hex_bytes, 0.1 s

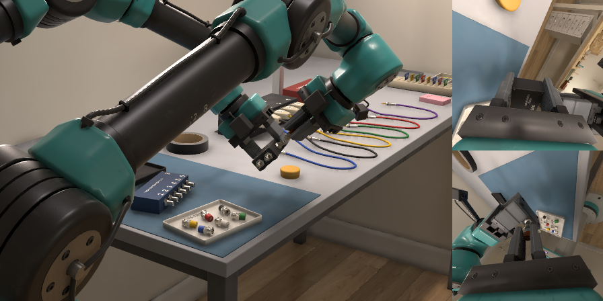R 137 414 1326, -68 71 18, 48 62 -62, 12. L 96 467 1371, 68 70 -20, 68 -71 -19, 48. Camera 563, 0 33 95, 100 -1 0

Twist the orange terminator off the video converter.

7FA8017E4800800800FEB80080080080080080099B
